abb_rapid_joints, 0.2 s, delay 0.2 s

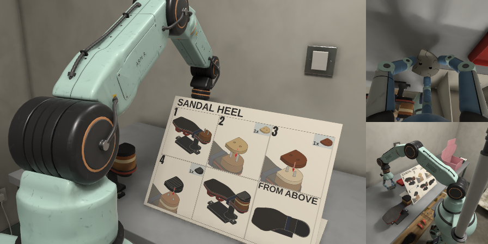R joints 9 51 69 4 69 119, 558 -73 74, -24 8 -97, -62 -78 9, 51, tips 0 -32 146, 29 17 146, -30 18 146. Torso joints 309. Base. Camera -429 -278 497, 92 22 -32, 24 -97 1
MoveAbsJ [8.5,50.9,68.8,3.6,69.4,119.0], vmax, fine, tool0;
g_MoveTo 51.4;
Set_thumb [0.0,-32.4,146.3];
Set_index [29.0,16.8,146.5];
Set_middle [-30.2,17.9,146.2];
Set_torso [309.0];
Set_base [0.0,0.0,0.0];

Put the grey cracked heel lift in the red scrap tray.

MoveAbsJ [19.0,56.2,56.9,1.1,78.7,115.8], vmax, fine, tool0;
g_MoveTo 36.4;
Set_thumb [0.0,-21.7,142.7];
Set_index [15.5,8.7,141.5];
Set_middle [-17.4,10.2,141.6];
